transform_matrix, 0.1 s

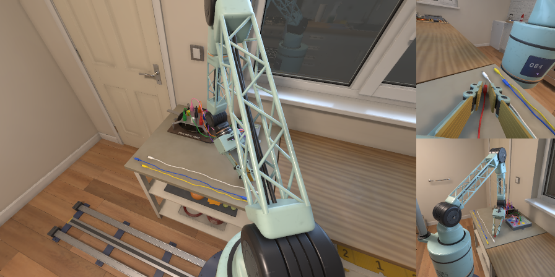R 330 -246 830, -82 -1 -57, -2 100 0, 20. Base. Camera 48 166 1560, 60 -38 -71, -54 -84 0
matrix: -0.573 -0.018 -0.819 0.330 -0.011 1.000 -0.015 -0.246 0.820 0.001 -0.573 0.830; gripper: 0.020
base: 0.000 0.000 0.000

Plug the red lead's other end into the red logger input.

matrix: -0.572 -0.026 -0.820 0.329 -0.016 1.000 -0.021 -0.245 0.820 0.001 -0.572 0.828
